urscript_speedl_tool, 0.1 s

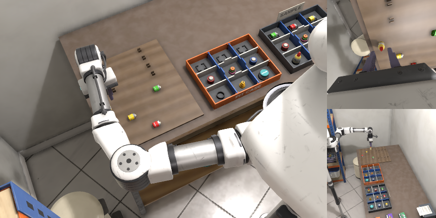R -252 997 616, 0 100 0, 90 0 44, 35. Base. Camera 1085, -5 87 50, 100 5 0

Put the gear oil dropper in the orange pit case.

speedl(in_tool([-0.001, -0.002, 0.041, 0.00, 0.00, 0.00]), a=5)
rq_move(174)
set_base([0.000, 0.000, 0.00])
